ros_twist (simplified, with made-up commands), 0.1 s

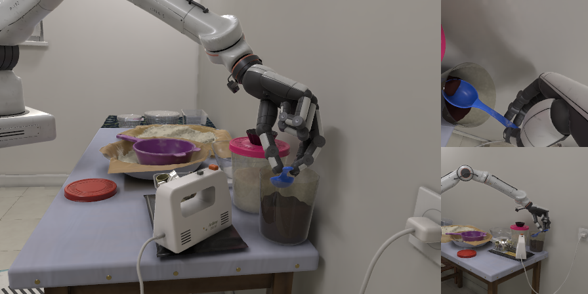R 291 -827 193, -38 -33 -86, 57 -82 6, 10, tips 21 49 176, 34 80 178, 9 81 178, -14 60 80, -31 59 73. Camera -296 -1159 395, 73 63 -26, 66 -75 5

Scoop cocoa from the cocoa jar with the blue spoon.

twist: {linear: {x: -0.057, y: -0.002, z: 0.002}, angular: {x: 0.29, y: -0.46, z: -0.33}}
gripper: {position: 0.000}
thumb: {thumb_x: 0.000, thumb_y: 0.000, thumb_z: 0.000}
index: {index_x: 0.000, index_y: 0.000, index_z: 0.000}
middle: {middle_x: 0.000, middle_y: 0.000, middle_z: 0.000}
ring: {ring_x: 0.000, ring_y: 0.000, ring_z: 0.000}
little: {little_x: 0.000, little_y: 0.000, little_z: 0.000}
